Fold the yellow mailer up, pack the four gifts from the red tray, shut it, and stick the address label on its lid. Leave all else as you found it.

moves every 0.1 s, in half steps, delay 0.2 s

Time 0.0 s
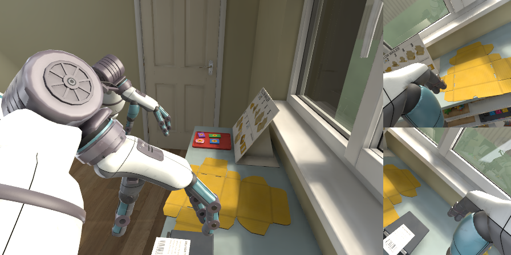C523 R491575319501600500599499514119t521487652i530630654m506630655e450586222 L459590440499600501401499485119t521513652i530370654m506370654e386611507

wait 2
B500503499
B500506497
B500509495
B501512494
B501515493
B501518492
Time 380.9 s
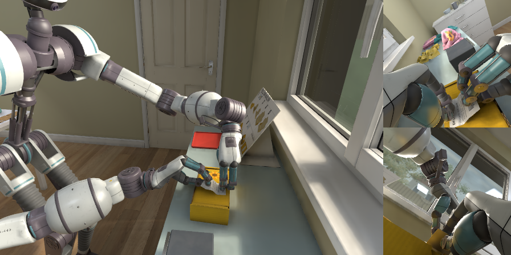C523 R513615404592537487537407495000t522550653i529567654m505565653e354632355 L528619403500600493498507600000t521447652i531436655m506439653e472586526

Rt501496500i500505500m500506500
Rt501490500i500509500m500510501
Rt501485500i500511500m500512501
Rt501486500
Rt500487500
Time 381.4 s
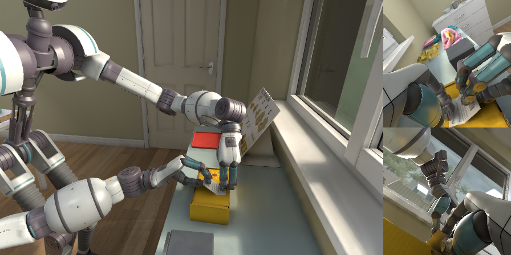C523 R513615404592537487537407495006t521545653i530572654m506572653e354632355 L528619404500600493498507600000t521447652i531436655m506439653e472586526

Rt500488500m500502500
Rt500488501
Rt500488501
Rt500487502
hold
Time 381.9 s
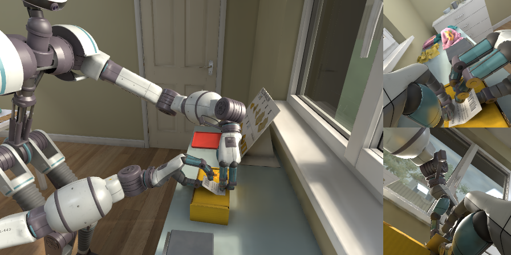C523 R514614404592538487537407495021t522538651i530580654m506580654e355632355 L528620404500600493498507600000t521447651i531436655m506439653e472586526

Rt499487502
Rt499487502
R500512500
R489508501t500487502e488500495
R475504502t500488502e478498492
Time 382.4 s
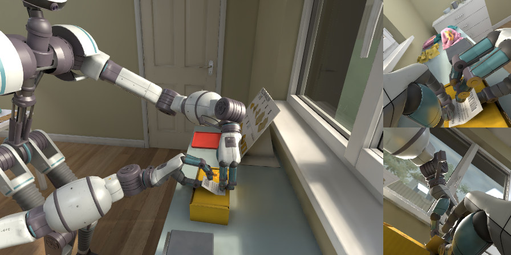C523 R513614404591538487538408495023t522536652i530580654m506581654e354632355 L528620404500600493498507600000t521446651i531436655m506439653e472586526

R456504506e462500492
R440498507e449498489
R426482499t499493500e441490477
R430462481t499492500i499503500m500502500e442480463
R449452452t499494499i499506500m500505500e454468449
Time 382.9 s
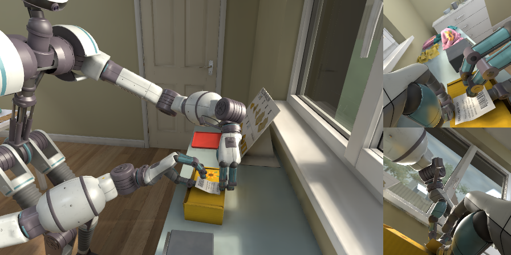C523 R506613405592538487537407495028t522531654i530580654m506581654e349631353 L528620403499600493498507600000t521446651i531435655m506439653e472586526

R468456432t500493499i500509500m500508500e463458438
R478458420t500491498i500510500m500510500e467450434
R479458418t500491499i500508500m500509500e468446435
R478456420e467444436
R480460427t500498500e469448443
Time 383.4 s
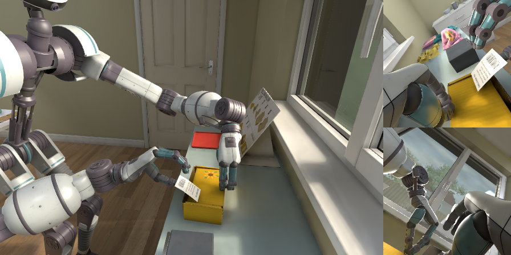C523 R493602394592537487537407495049t521518653i530589654m506588654e337623339 L528620403500600493498507600000t521446651i531436655m506439653e472586526

R488478454t501502500i500501500e481466466
R498494483t501504501
Rt501505501
Rt500505501
Rt500505500
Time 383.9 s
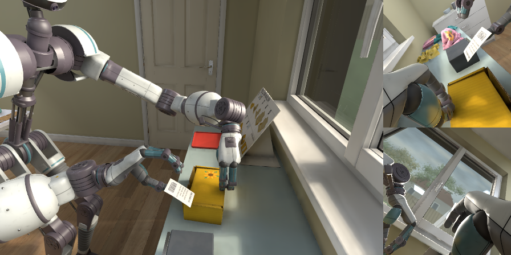C523 R488594380592537487537407495058t521515653i530594654m506594654e331612328 L528620403500600493498507600000t521446651i531436655m506439653e471586526

Rt500505500
R504504498
R507504498t500503500
hold
hold
